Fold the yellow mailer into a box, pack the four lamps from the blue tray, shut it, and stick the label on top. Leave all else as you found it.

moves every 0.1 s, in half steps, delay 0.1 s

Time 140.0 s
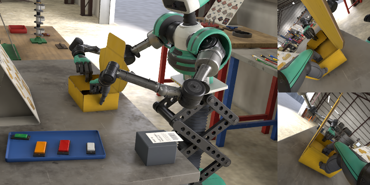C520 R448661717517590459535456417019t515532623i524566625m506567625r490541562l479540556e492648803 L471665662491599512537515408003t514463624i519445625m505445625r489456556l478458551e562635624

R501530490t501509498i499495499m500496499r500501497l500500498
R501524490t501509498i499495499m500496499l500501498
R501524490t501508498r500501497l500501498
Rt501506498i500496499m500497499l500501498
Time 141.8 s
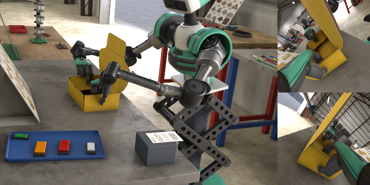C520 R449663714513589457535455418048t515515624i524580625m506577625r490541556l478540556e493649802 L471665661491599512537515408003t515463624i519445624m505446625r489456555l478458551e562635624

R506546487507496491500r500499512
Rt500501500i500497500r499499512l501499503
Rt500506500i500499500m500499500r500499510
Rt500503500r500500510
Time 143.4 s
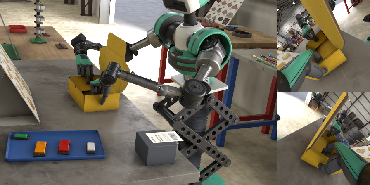C520 R449662716507598483538482409027t516528623i524569625m506570625r490540562l479540557e488642801 L471665661491599512537515408003t515463624i519445624m505446625r489457555l478458551e562635624

R494504501t500506499i500495499m500495499
Rt500507499i499494499m500494499l500500499
Rt500507498i499494498m500494498r500501499
Rt501507499i499494499m500494499
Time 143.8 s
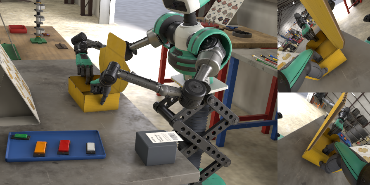C520 R448661717505599487538486409016t516534622i523565625m506565624r490541562l479540556e487642801 L471665661491599512537515408003t515463624i519445624m505446625r489457555l478458551e562635624

Rt501508498i500494499m500494499l500500499
Rt501509497r500500499 L496504498500500500500
Rt501511497i500494499m499494498l500501499
Rt501512496i499494499m499494498r499500498l500501499
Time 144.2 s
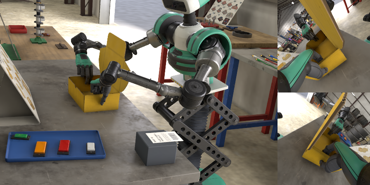C520 R447662717505599487538486409009t516537622i523560624m506561624r490541561l478540555e487642801 L471665661490599512537514408003t515463624i519445624m505445625r490457556l478458551e563635624

R502498499t501513496m499494498 L500504500
Rt501515495i499495499m500494499l501500499
Ri499494498m500494498r500500499
Rr500501498l500500498
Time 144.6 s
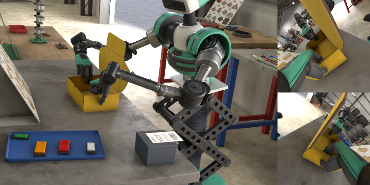C520 R448662717505599487538486409004t516539622i523558624m506559624r490541559l479541554e487641801 L471665661491599512537515408003t515463624i519445624m505445625r489457556l478458551e562635624

Rt500509497i500496499m500496498r500501498 L501506502
Rt500505499i500499500m500498500r500501498l500501498 L505522504503500493500
Rt500502499i501500500m500499500r500501498 L506540506503500489500
Rt500505499i500499500r500500499 L509546507503500489500
Rt502517493i499493498m500493497r500500501l501500501 L508546505
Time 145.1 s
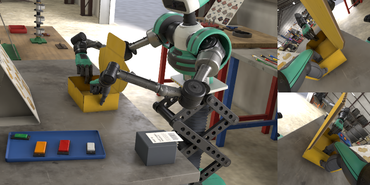C520 R448661717505599487538486409007t515537623i523558625m506559625r490543557l478542552e487641801 L471665661491599513537515408003t514464624i519445624m505446625r489457555l478458551e562635624

Rt503526489i498489496m499489495
Rt504526488m499489495
Rt504527487i498488495m499488494
Rt504528486m500487494r500500499
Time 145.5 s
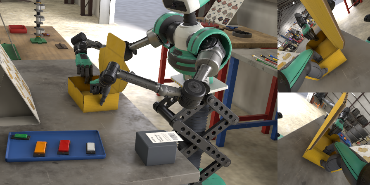C520 R448662717505599487538486409003t514539623i523557624m506558624r490543558l479541553e487642801 L471665661491599512537515408003t514464624i519445624m505446625r489457555l478458551e562635624

Rt505529486i498487495l500500499
Rm500486493
Rt504524489i498489496m499489495r500500499
Rt503519492i498492497m499491496r500501499l500500499
R500512496t502516494i499493498m498493497
R498524497t502514495i499495498m499494497
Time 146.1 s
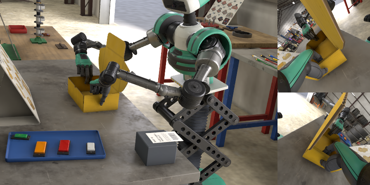C520 R448662717505599487538486409004t515539623i523557625m507558625r490543557l478541551e488642801 L471665661491599512537515408003t514464624i519445624m505446625r489457555l478458551e562635624

R498532497t502512496i500496499m499495498r500500499
R498540497t502511496m500496498
R498540497t502509497i499495498m500495498
hold
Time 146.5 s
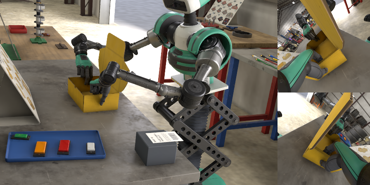C520 R448663717504599485538485409005t515537623i524557625m506558624r490544556l478541551e488642801 L471665661491599512537515408003t514464624i519445624m505446625r489456555l478458551e561635624

Rt501510497i499496499
Rt501510497m500497499
Ri500497499
Rt501510497
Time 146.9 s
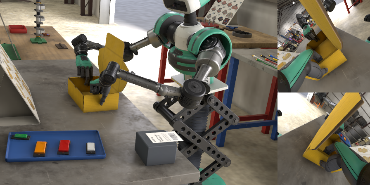C520 R448663717503599485539485409005t515536623i523556625m506557624r490544555l478541551e488643801 L471665661491599512537515408003t514464624i519445624m505446625r489456555l478458551e561635624

Rt501508498i500498499 L507544503t504469486i501514494m500514492
R497524499t500503499i500499500m500499500 L507534503t501487496i501505498m500506497r500500501
R497514499t500499500i499500500m500501500 L507522503t500501500i499500500m499500500
R497502499t500499500i499501500 L507508503t500501500i499499500m498499500
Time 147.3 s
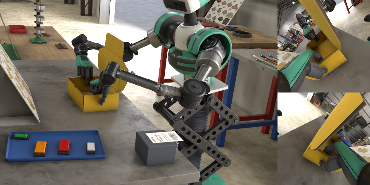C520 R448663717503599486539485409006t515535624i524556625m506557624r490544555l478541551e488643801 L471665661492599512538514408005t514465624i520445625m507445625r489456555l478458551e561635624

R498492501t500499500i500502500m500502500 L507496503t501501500i499498500m499498500
R498482501t500498500i500503500m500503500 L504486500t501501500i499498500m499498500
R500474500t500495500i500506500m500506500r500500501l500500501 L503476501t501504500i499494500m499494500l500500501
R501466502t500489500i500512500m500511500r500500503l500499503 L501462502t501510499i501486500m500487499r500502503l500501501
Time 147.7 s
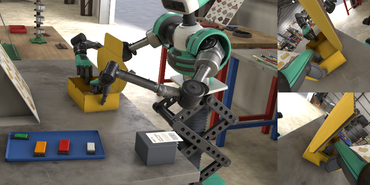C520 R447661717505599487538486409011t515533624i523559625m506560624r490543556l478541551e487641801 L472663661495599514538514409010t514467625i519442625m505443625r490457556l478458551e561634624

R501456502t500488501i501514501m500513501r500499504 L500454500t501514500i502484501m501484500r501504504l501502505
R500452500r500498507l501498506 L500450500t500510500r500501505l501501503
R500452500t500501500i500499500m500499500r500499504l501500504 L501452497500498500500t500501500i503500500m501499500r500500503
R505444504503512501500m500496500 L502464476499488498500i503504500r500500502l501502503
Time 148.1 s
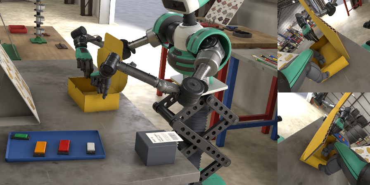C520 R448651717505599487538486409037t515521625i524573626m507573625r490541562l478539556e485638800 L472653661495599514538514409038t515480624i520426626m506427625r490459561l479460555e559631623

R508438509504528500500r500500502l500500502 L502476452498474497500t500496500i503504500r500500502l501502503e524478481
R510436513505534501500 L504486437496466498500m500501500r500500502
R511436514504536502500 L505492431496464498500r500500502
R513436513504536502500r500499501l501500501 L503496428496462498500r500500502l500499501
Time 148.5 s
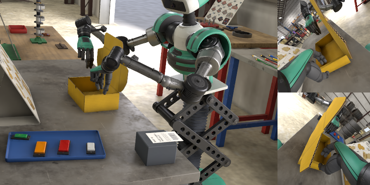C520 R449638719502599489520489403028t515525624i523568625m506569625r490541564l478540558e484634804 L472648651495599511555512418030t515476624i524430626m506430625r490459563l479462558e566627619

R511438514505536501500r500499501 L502498429496462498500r500500502
R510446513505534501500r500499501 L502498429496462498500
R509454511504534502500r500500501 L503500431496462498500r500501501l500500501
R509458511505536501500r500500501 L504500430498462497500
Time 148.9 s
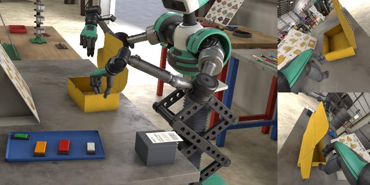C520 R451625722498600493493492401028t515526624i523568625m506569625r490540565l479540559e483629808 L473647635494600507577509436030t515476624i524430626m506430625r490459565l479461559e573624616

R510458513505536501500 L504500430498462497500
R510464513505534501500 L502500429498462497500
R510468513504534502500 L502502429498462497500
R510472513504536502500 L502506429496462498500
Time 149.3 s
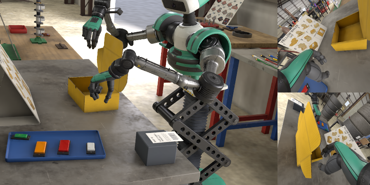C520 R453616725495600497467496406028t515526624i523568625m506569625r490540566l479540559e481624809 L473647620496600504592506460030t515476624i524430626m506430625r490460566l479461559e577622615

R512474512505536501500 L504512430496462498500
R512478512505534501500 L503520431498462497500e511490496
R509482511505534501500e494474501 L503528428500462496500
R509488511505536501500e495468508 L502532429498462497500
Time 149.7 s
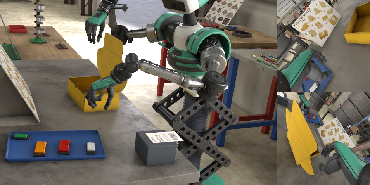C520 R455611728493600502443498418028t515526624i523568625m506569625r490540566l479540559e480619809 L474650604497600502599503488030t515476624i524430626m506430625r490460566l479461559e579620614

R510490513505536501500e496462512 L503536431498462497500
R510496513505534501500e496462512 L503540431500462496500
R510500513505534501500e497462511 L502540433500462496500
R509502511504536502500e499464505 L501526455499476498500
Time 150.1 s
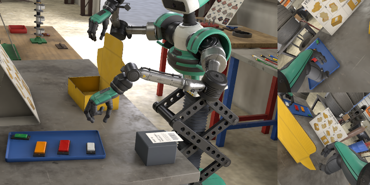C520 R457609731493599508424500435028t515526624i523568625m506569625r490540566l479540559e479611811 L475658589501600502599499516030t515476624i524430626m506430625r490460566l479461559e578621614

R509504511504534502500e499466503
R509518511505528501500e501472509
R506528510503522501500e504482514 L499500503499500498500
R503522505502512499500e503492510
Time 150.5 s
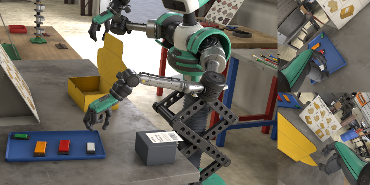C520 R459612733494599512411500455028t515526624i523568625m506569625r490540566l479540559e479605813 L475660585501600501597499523030t515476624i524430626m506430625r490460566l479461559e577621615

hold
hold
hold
R500500500
